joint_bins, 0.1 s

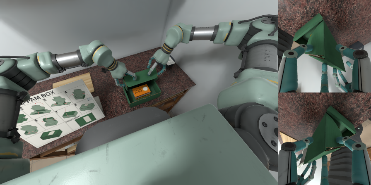R joints 100 60 -112 107 -90 69 13, 465 -252 1025, 2 41 -91, -99 -10 -6, 70, tips 0 -43 147, 38 22 147, -37 21 147. L joints 86 16 -93 104 -118 74 66, 458 -85 1025, 5 -41 -91, 100 -1 6, 70, tips 0 43 147, 37 -22 147, -37 -21 147. Torso joints 461. Base. Head -20 59. Camera 90 -25 1480, 48 -17 -86, -34 -94 0

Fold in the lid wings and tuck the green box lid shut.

127 131 127 136 120 123 132 99 128 128 128 127 127 127 128 128 128 128 127 125 134 120 128 133 118 128 128 128 128 128 128 128 128 128 128 128 128 128 128 128
